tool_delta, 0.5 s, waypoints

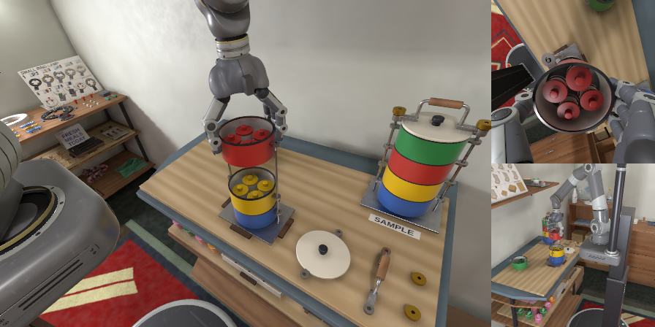R -29 281 459, 2 100 3, 93 -3 37, 122, tips 0 -73 176, 30 67 179, 0 73 178, -30 66 178. Base. Camera 582, -7 62 78, 99 11 0

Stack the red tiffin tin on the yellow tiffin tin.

R498497573499500499485t500521502i500491501m500482501r500491501 B500500500
